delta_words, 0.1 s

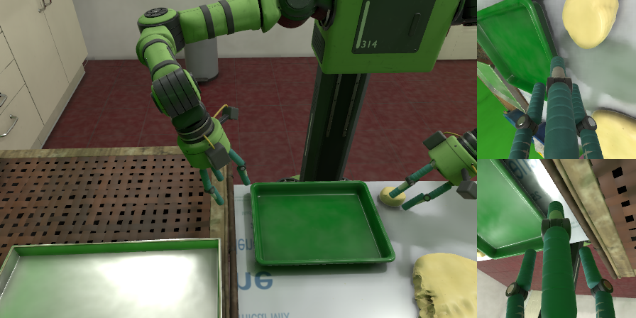R -20 519 502, 34 94 1, -94 35 -3, 61. L 333 543 496, -64 77 -5, 74 64 20, 30. Camera 611, 0 67 75, 100 0 0

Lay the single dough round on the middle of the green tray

R left 16 up 7 away 5 tipaway 0 L right 2 up 5 away 9 tipaway 2 ccw 3 tipright 7 open 40
